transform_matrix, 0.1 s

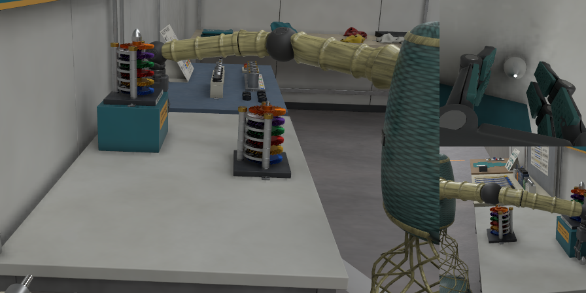R 969 -606 50, 0 0 -100, -99 -16 0, 53. Base. Camera 365 1388 579, 17 -94 -30, -98 -19 3
matrix: 0.164 -0.986 0.003 0.969 -0.986 -0.164 -0.004 -0.606 0.005 -0.002 -1.000 0.050; gripper: 0.053
base: 0.000 0.000 0.000

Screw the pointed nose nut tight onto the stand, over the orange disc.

matrix: 0.164 -0.986 0.003 0.967 -0.986 -0.164 -0.004 -0.606 0.005 -0.002 -1.000 0.043
